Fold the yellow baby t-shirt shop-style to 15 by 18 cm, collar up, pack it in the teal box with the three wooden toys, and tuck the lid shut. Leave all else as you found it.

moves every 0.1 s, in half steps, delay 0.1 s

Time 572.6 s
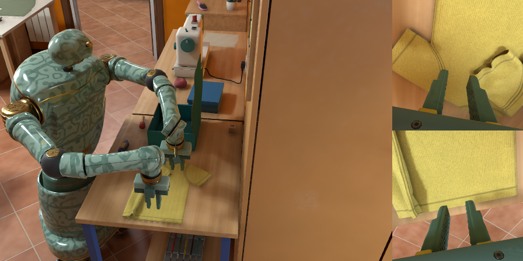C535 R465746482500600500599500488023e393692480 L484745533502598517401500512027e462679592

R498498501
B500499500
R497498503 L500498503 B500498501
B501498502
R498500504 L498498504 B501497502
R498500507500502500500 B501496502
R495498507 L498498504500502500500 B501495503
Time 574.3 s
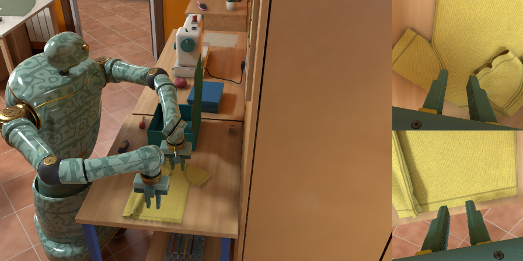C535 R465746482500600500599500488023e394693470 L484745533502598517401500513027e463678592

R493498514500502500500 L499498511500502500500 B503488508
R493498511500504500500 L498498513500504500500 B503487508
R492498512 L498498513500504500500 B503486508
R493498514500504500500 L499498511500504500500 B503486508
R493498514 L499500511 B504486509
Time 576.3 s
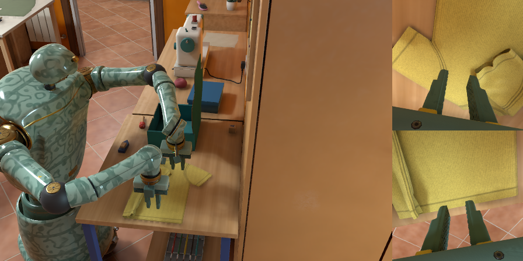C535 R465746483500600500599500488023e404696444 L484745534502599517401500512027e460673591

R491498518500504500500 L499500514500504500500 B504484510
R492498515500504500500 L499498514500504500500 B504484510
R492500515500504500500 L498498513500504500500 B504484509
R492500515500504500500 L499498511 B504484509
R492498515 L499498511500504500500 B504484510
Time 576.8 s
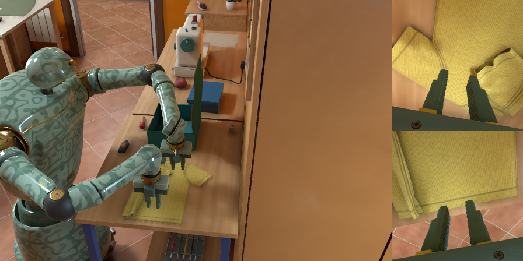C535 R465746483500600500599500488023e408696438 L484745534502599517401500512027e459673591

R492498515500504500500e502510506 L499498514 B504485509
R492498515 L498500513500504500500 B504486509
R493500514500504500500 L499500511 B504486509
R493500514 L499500511500502500500 B503486508
R492498512500502500500 L499498511500504500500 B503487508
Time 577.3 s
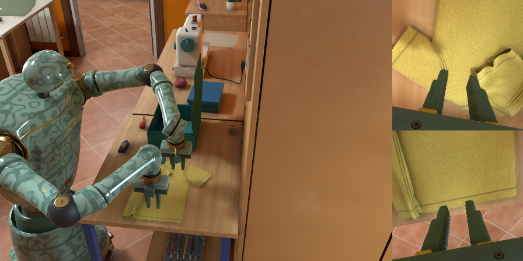C535 R465746483500600500599500488023e412698434 L484745534502599517401500512027e458673590

R492498512500504500500 L498496510 B503488508
R495498512 L499498511500502500500 B503488507
R493500511500502500500 L499500511502502499500 B503488507
R495498510500502500500 L499498508502504499500 B503489507
R495498510500502500500 L498498507 B502490506
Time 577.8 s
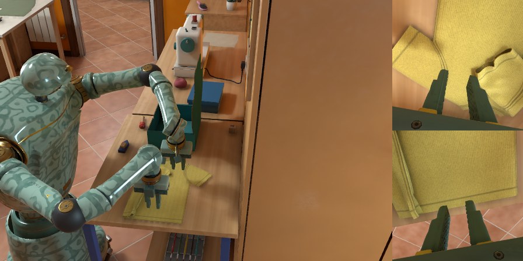C535 R465746483500600500599500488023e416698430 L484745534503598517401501512027e456672590

R493498511500502500500 L498500510 B502491505
R492498509500502500500 L497498508500502500500 B502491505
R497500508500502500500 L500498506 B502492505
R495500507500502500500 L500498506500502500500 B502493505
R495498507500502500500 L498500507 B502493504
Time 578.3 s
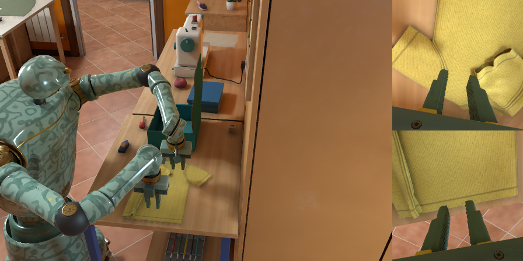C535 R465746483500600500599500488023e419699428 L484745534502598517401500512027e455672589

R497498505 L498500504500502500500 B502494504
R498500504500502500500 L500498503 B501495503
R497500505 L500498506 B501496502
R495498504 B501496502
hold
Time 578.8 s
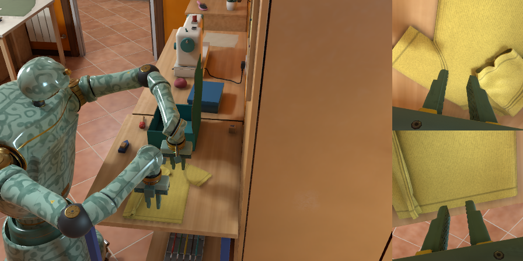C535 R465746483500600500599500488023e420699427 L484745534502598517401500512027e454672589

R498498501 L498500501500502500500 B500498501
hold
L498498501
hold
hold
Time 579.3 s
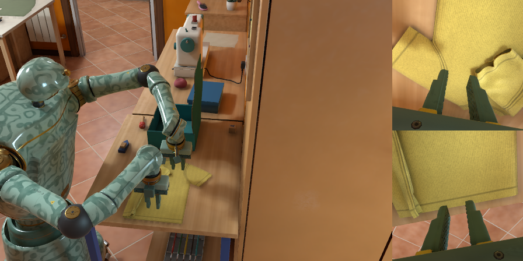C535 R465746483500600500599500488023e420699427 L484745534502598517401500512027e454673589

R509498498 L511500501
R520500496500500500503 L525500502500500500503
R531504497 L539504503
R540506495500502500503 L549506505
R543508492 L554510504497500500500
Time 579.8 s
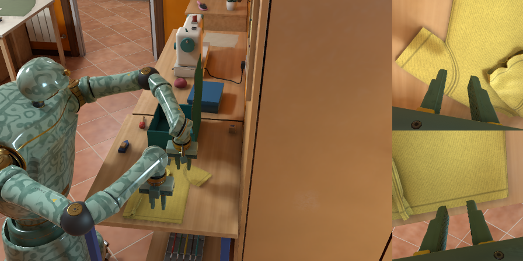C535 R472747482500600500599500488027e422698430 L492746535502598517401500512030e455676586

R542510493 L554512504
R542512493 L552516506497502500500
R543516495 L549520505
R536526496 L541530505496500498500
R526534496 L529536504
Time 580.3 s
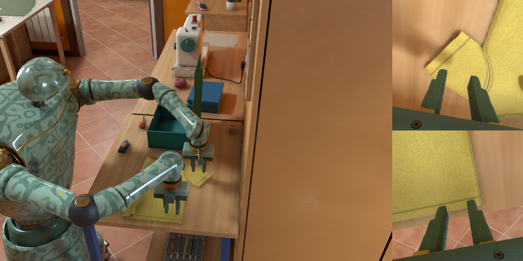C535 R483752480499600500599501487027e425699437 L506751536501599514401499513030e456684580

R514532498 L515532503
R504522499 L504522499
R498510501 L499512498
R498502501
hold
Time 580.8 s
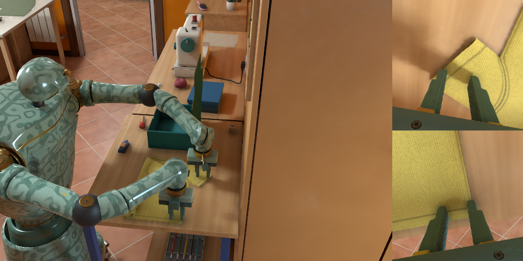C535 R485757480500600500599500487027e425701439 L508757536502599514401500513030e456688578

L500498500
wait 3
R499502498 L498500501
R499504498 L498504501
R498504501 L498506501
R498504501 L498504501
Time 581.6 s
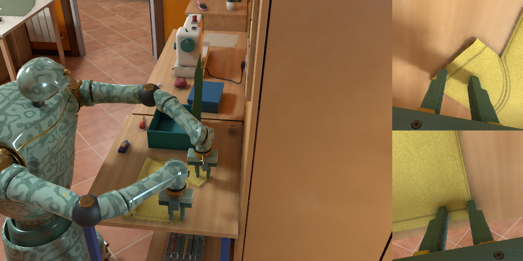C535 R485758479500600500599500487027e425702439 L508758536502599514401500513030e456689578

R498506501 L498504501
R499506498 L498506501
R498506501 L498506501
hold
hold
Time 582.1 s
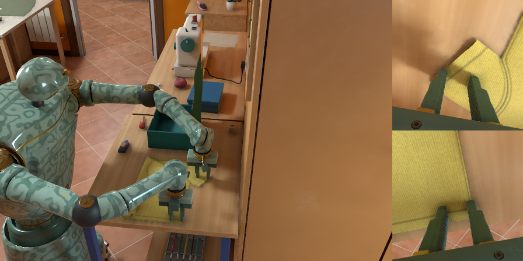C535 R485759479500600500599500487027e425702439 L508758536502599514401500513030e456689578

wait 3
R497506500
R496506501500500500497 L496506501500500500496
R496506501 L494506502
R496506501500500500497 L494504502501500502496
R496504501 L496504501
R496506501500500500497 L496506501500500500497
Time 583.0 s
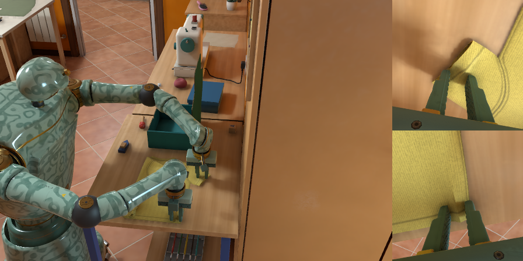C535 R484759480500600500599500487021e425702438 L507758536502599514401500512022e456689579

R494506500 L493506501
R494506500500500500497 L493504501500500500496
hold
R494506500500500500497 L494506502501500502497
R490506501 L491506502
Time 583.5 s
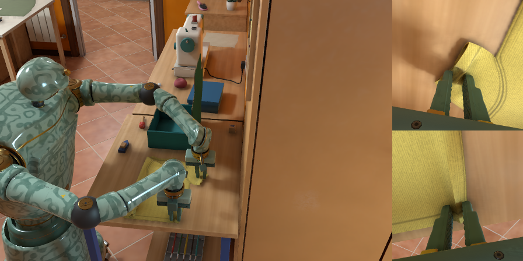C535 R483759480501600500599499487012e425703437 L506758537502599514401501512013e456688581

R493506501501500502494 L491506502501500502494
R496506501501500502494 L493506501500500500494
R497506500
L498506501
hold
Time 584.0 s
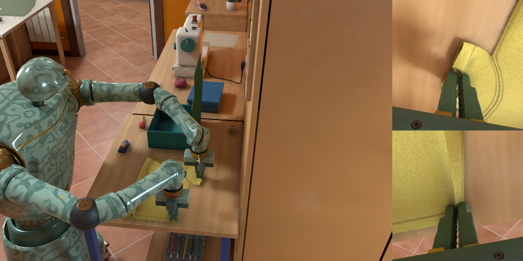C535 R482759480500600500599500487005e424703437 L505758537502599513401501512005e456688582

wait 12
L498508501
hold
L498506501
hold
hold
hold
hold
hold
hold
hold
hold
hold
hold
hold
L498508501
hold
L498506501
hold
hold
hold
hold
hold
hold
hold
L498508501
hold
L498506501
hold
hold
hold
hold
hold
L498508501
hold
L498506501
hold
hold
hold
hold
hold
hold
R497502500499500498500 L497496500503502500500
R497498500497500497500 L494482500
R497492500498500494500 L489464499504500499500
R494484500499500490500 L483452499506500495500
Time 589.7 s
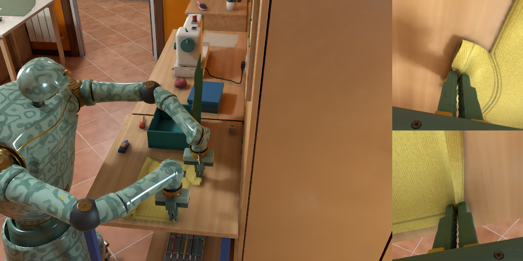C535 R482758480503600499599497488005e424703435 L504755537503599515401501513005e456685582

R494482500500502487500 L479452500505502493500
R494484500498500488500 L474456501503502492495
R493488501498500488500 L470460502504500489500
R490488501497500487500 L466464503504500489500
R487490500498500486500 L461468504502500490500
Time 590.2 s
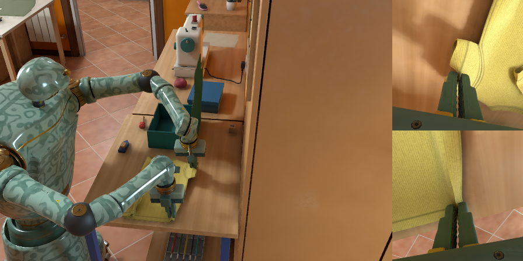C535 R481754480514599497598485487005e422702430 L497743537512597519401510514005e455675588

R487490500498500486500 L457472505499500490500
R487492500498500486500 L454478505497502490500
R486492502498500486500 L453484506497502490500
R484492503498500486500e492492481 L453490506495502491500
R484494500498500486500e492486481 L453494506494502492500e488480529
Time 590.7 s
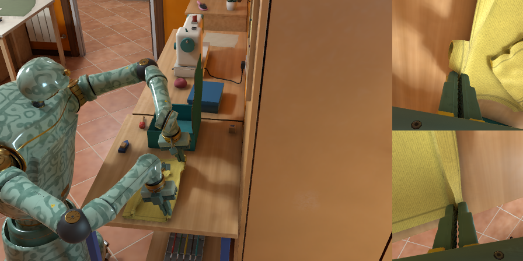C535 R477752480528596496595472488004e419702425 L485738538523596516403521515003e452669597

R484498500498500486500e491490484 L453502506494500492500
R486500502497500484500e491494487 L454510508494500492500
R486502502497500484500e492496488 L455520509494502492500
R486504502498500486500e492496488 L457524508494502492500
R486506502498500486500e494496490 L460528505494502492500
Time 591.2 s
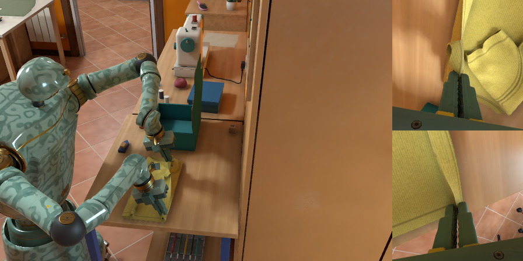C535 R473752481541591494590458489004e416700420 L473741540531595509405529515003e450667604

R487506500498500486500e495494491 L463532506494502492500
R487506500500500487500e496494493 L467536507495500494500
R488508502498500488500e498496494 L473536505495500494500
R491508502498500491500e499494498 L480530504496500495500
R494504502499500496500e500492500 L488522502499500496500
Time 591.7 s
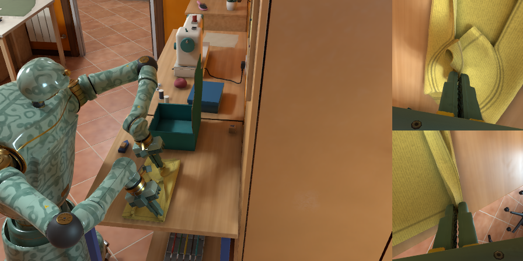C535 R470754481551585493585448490004e415698419 L465750542536593504407535514003e451672606

R497500500500500497500e499494498 L493510501
hold
hold
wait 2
R496500501 L497500500499500498500
R493500501e503490500 L496502501
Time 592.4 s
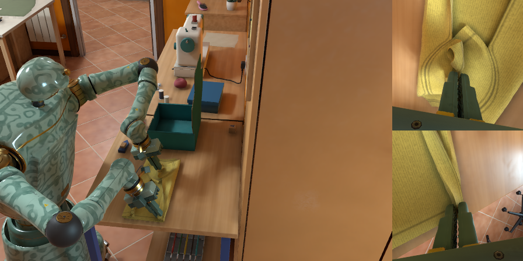C535 R470754481552585493584447490004e415698419 L464752542537593504408536514003e451673606

R488500502e503484500 L493502501497502500500
R487500500e503484503 L493502501
R490498501e501486502 L493502501
R493500501500500500511e501488502 L496502501498500501513
hold
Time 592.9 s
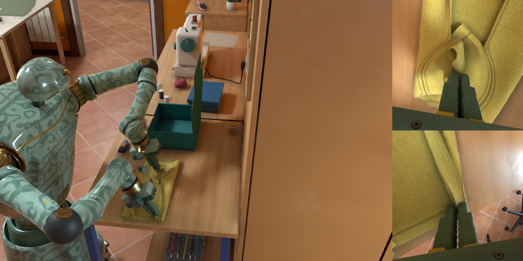C535 R468754482552585493584447490007e416694419 L462753542538593502408537514008e451674607

hold
L497500500
hold
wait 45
R497498500500500500503 L500498500500500500503
R496500501501500504500 L497498500500500503500
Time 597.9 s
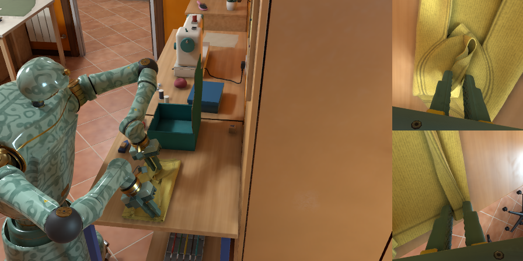C535 R467755482552585493584447490015e416693419 L462753542537593502408536514018e451674607

R493500501502500509504 L493500501498500504504
R488500502500500513500 L488500502497500508500
R486500502500500516506 L486500502498500513500
R486500502501500517500 L484500503499500514500
R486502502503500516500 L483500501500500513500
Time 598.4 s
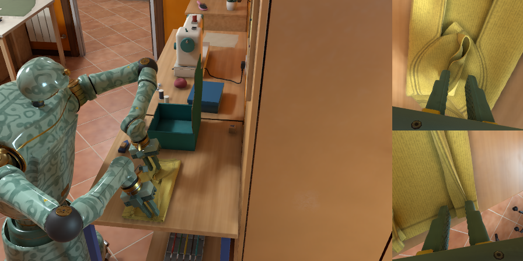C535 R465755482542591494590458489021e416693419 L459753542529596500405528513022e450675610

R484502503501500517500 L480500501502500514500
R483500501501500517500 L479500503502500514500
R484498503501500517500 L480500504500500516500
R483500501503500519500 L480498504499500514500
R483500501503500519500 L479498503499500514500
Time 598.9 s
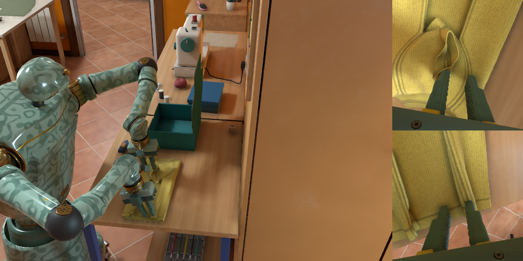C535 R460755483526596496596473488021e417692420 L454753543515599501402515513022e450675611

R483500501501500517500 L477498501499500514500
R481500503503500516500 L479498503500500513500
R481498503503500516500 L479498503499500511500
R486498502500500513500 L483498501498500510500
R491498502501500507500 L487500503
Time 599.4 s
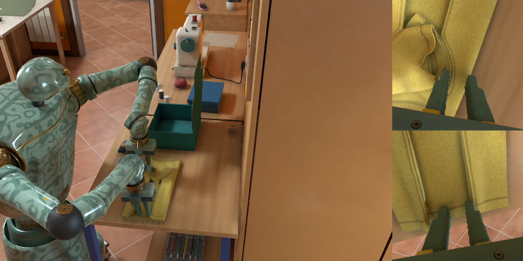C535 R456755483512599498598488487021e417692420 L449753544504600500401504513022e449675612

R496500501501500504500 L494500502500500503500
hold
hold
hold
hold
R494482500499494498504 L490480498501506504506
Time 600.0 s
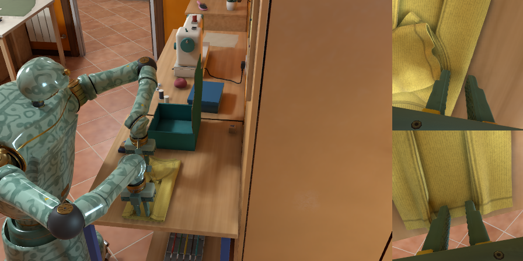C535 R456756483510600498599490487021e417692421 L448753544503600500401503513022e449675613

R492466499497488500507 L485464495501512507508
R487466500497480500500 L488462486501520507500
R486476502497472500500 L499468480500526506500
R483484501497468500500 L509474477500528503500
R482486500496468501503 L513478476500528503500
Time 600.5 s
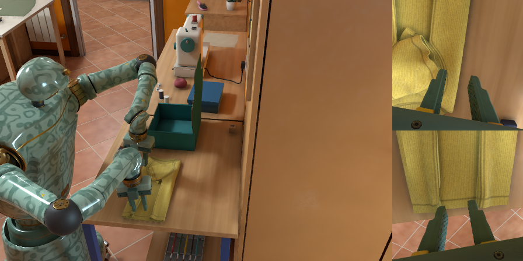C535 R452749484511599498599489508028e416686419 L447745540497600500405497532030e449671610

R482488500496468501500 L518482474500528503500
R482490500497468500500 L519484473498528501503
R482492500497466500500 L522486473498528501500
R483492499496466501500 L524490472498528501500
R484494500496468501500 L525492471500528500500
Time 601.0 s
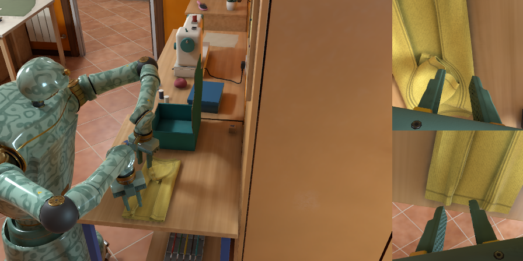C535 R448746483511599498591490539031e415682418 L453741532495600500417496556033e452672603

R484496500497468500503 L525494468500528500500
R486496499497468500500 L525494465498528501500
R487498500496468501500 L524496464498530501500
R490498503496470501500 L523498465497532503500
R491498502497470500500 L523500462497532503500
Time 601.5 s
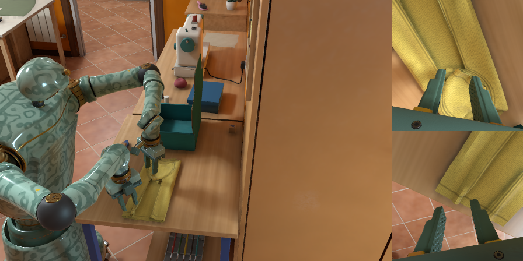C535 R444746484512599498576493565034e414680418 L460740523493600501437495577033e454676593

R491500502497470500500 L523500462497532503500
R493500501497472500500 L524500461497532503503
R493500501496472501500 L526502462497532503500
R493500501496472501500 L524502461497532503500
R494502502497474500500 L522504458497532503500
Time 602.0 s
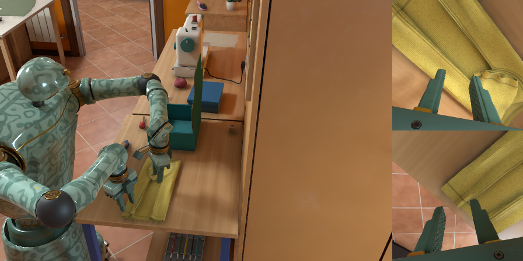C535 R443746484512599498555495583034e414678418 L467740512489599502464494593033e456681581

R494502502497474500500 L521504456496530501503
R495502504497474503500 L518504453496530501500
R495502504497472503500 L514504449496532501500
R497504503497472500500 L506508442496532501500
R497506503497472500500 L499512438497532500500
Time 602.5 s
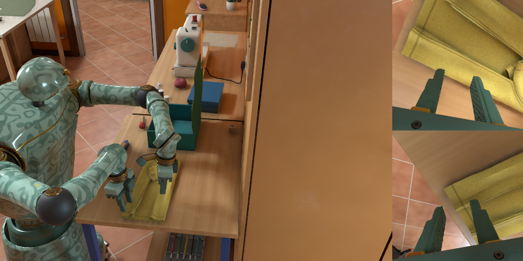C535 R442747485512599498532498595034e415676419 L471742499487599502493497600036e454686566

R500512506496472501500 L491528434497528500500
R501516507497476500500 L487540432496522498500
R502512506498484501500 L487536448496516498500
R501508504500492500500 L490524467497510497500
R500504503500496500500 L494512484499504498500
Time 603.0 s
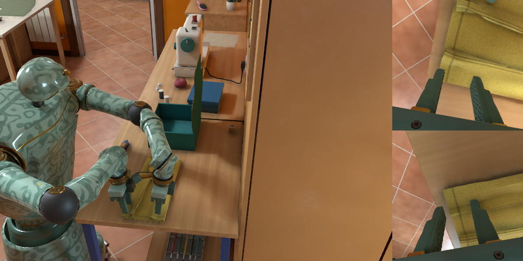C535 R442750486512599498514500599034e416677420 L469750484487599502513499599036e449693550

hold
hold
L500498500
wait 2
R498506501 L501504502
R500512503 L503512503499500498500
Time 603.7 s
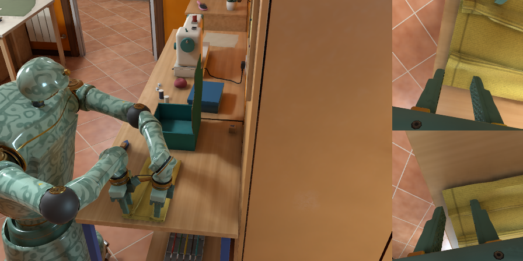C535 R442751486512599498513500599034e416677421 L469751483487599502513499599036e448694549

R501520504 L503520503
R501522507 L502522506
R500518506500498497500 L501518504499498498500
R500512503 L501512502
hold
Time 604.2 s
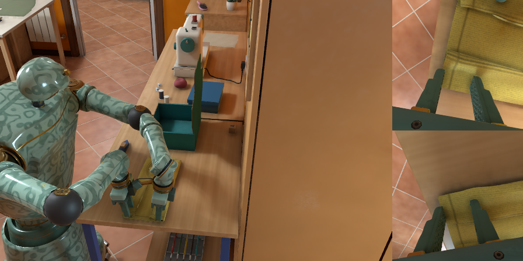C535 R443756487512599498512500599034e417680422 L470756484488599501512500599036e449697550

hold
R498500501
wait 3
L498500501
R500502500 L498504501
R500504500 L498506501
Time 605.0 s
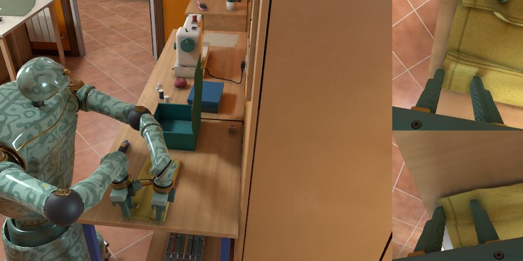C535 R443757487513599498512500599034e418681422 L469757484488599501512500599036e449698550

R500506500 L498506501
L498506501
R500504500 L498506501
hold
R500504500 L499506498
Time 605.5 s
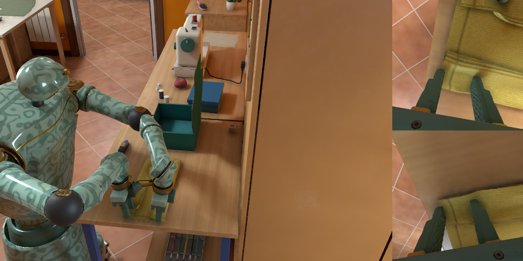C535 R443757487513599498512500599034e418681422 L469758484488599501512500599036e449698551

hold
R500506500
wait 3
L498504501
R500504503500500500497 L500506503500500500495
R500504506 L500506506
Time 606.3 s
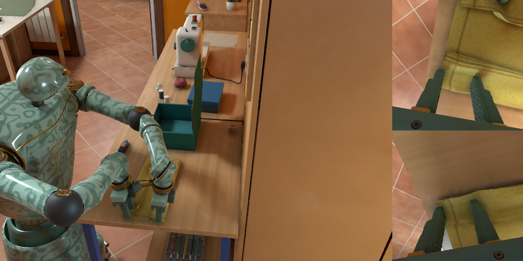C535 R443758488513599498513500599033e418681422 L469758484489599501512500599036e449698551

R500506506500500500494 L500504506501500502490
R501506504 L500506506
R501504504501500502497 L500506506500500500497
R500506506 L501504507
R500506506500500500496 L501506507501500502497
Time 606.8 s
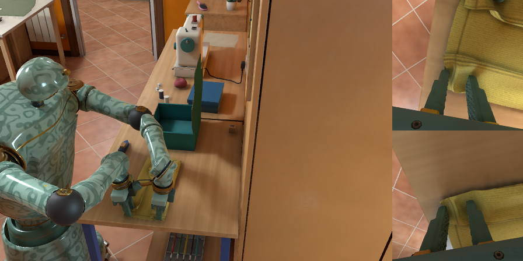C535 R443758489513599498513500599025e418681423 L469758485489599501513500599024e449698552

R500504506
R500506506500500500496 L501506504500500500496
L501506507
R501506504501500502496 L501506507500500500496
R500506506 L501506507
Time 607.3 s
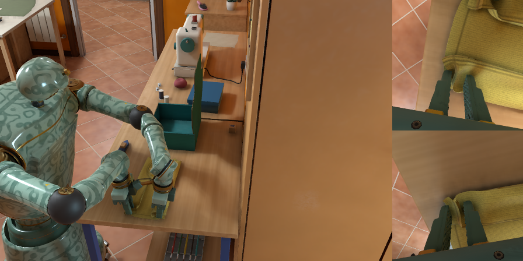C535 R443758490513599499513500599015e419682424 L469758487489599501513501599015e450699553

R500506506498500501492 L501506507501500502493
R500506506498500501492 L501506507501500502493
hold
R500506503 L501506504
hold
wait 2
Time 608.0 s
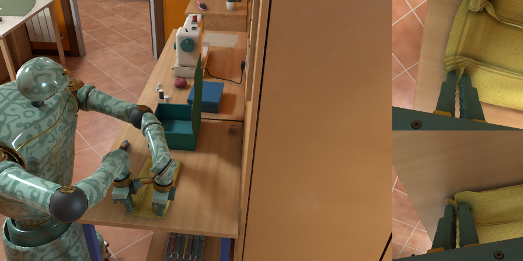C535 R443758491512599498513501599006e420681425 L469758487488599501513501599007e450699554

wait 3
R500494503 L501496504
R500482506 L501484507500498500500
R499470508 L502468509500498500495
R499458511 L501456510498500501500
R499454514497500500500 L502452514
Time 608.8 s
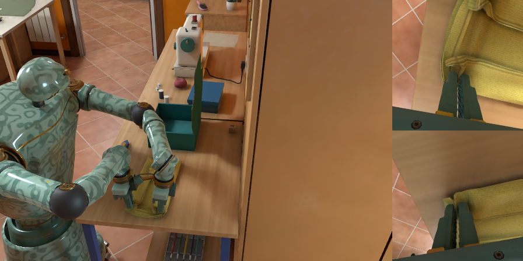C535 R443751493512599498513500599005e420678426 L470752489488599500512501599004e452695557

R500456516496500501500 L503456519497500500500
R501458520494500500500 L501456520496500498500
R504458523496500498500 L501458523496500498500
R504460526496500498500 L502460527496500498500
R502464530496500498500 L503464531494498500500
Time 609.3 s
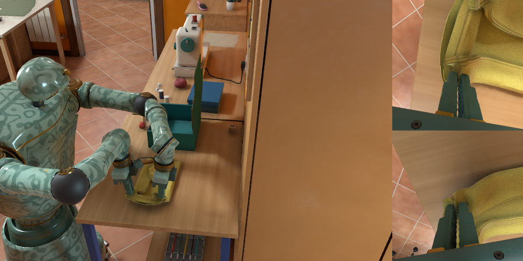C535 R444740498513599494513504599005e421669433 L471740495490599497512504599004e454689565

R503468534493500498500 L504468533494500500500
R504474536 L504472536496500498500
R503482529496500498500 L503482529497500500500
R501488520 L501488520497500500500
R501494510
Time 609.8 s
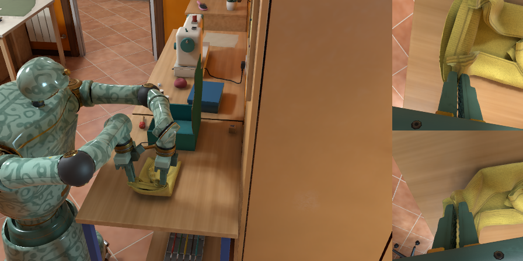C535 R446734506514598490513508599005e423664442 L472734503490599493512508599004e456686575

hold
hold
hold
hold
B500504500
B499514500
